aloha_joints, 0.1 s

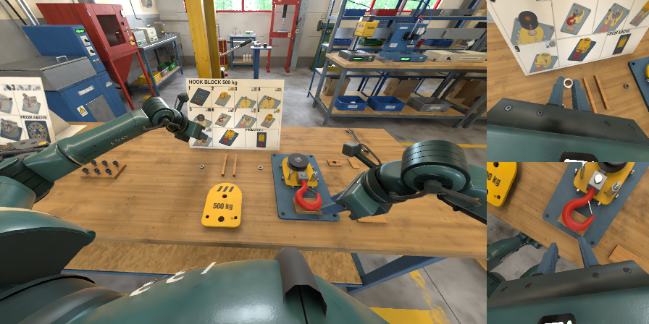R joints 64 55 -63 131 -105 83 16, 384 -139 980, 22 29 -93, 82 -57 2, 40. L joints 55 62 -52 104 -121 61 25, 575 304 987, 65 -15 -75, -24 -97 -1, 17. Torso joints 405. Base. Head 14 43. Camera 109 21 1338, 71 18 -68, 25 -97 0
[0.956, 1.075, -0.909, 1.819, -2.120, 1.070, 0.436, 0.15, 1.122, 0.955, -1.097, 2.287, -1.825, 1.451, 0.287, 0.36, 0.405, 0.000, 0.000, 0.000, 0.253, 0.752]

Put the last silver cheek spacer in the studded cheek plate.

[0.992, 0.999, -0.960, 1.872, -2.155, 1.105, 0.470, 0.12, 1.121, 0.955, -1.097, 2.288, -1.826, 1.451, 0.287, 0.36, 0.405, 0.000, 0.000, 0.000, 0.252, 0.752]
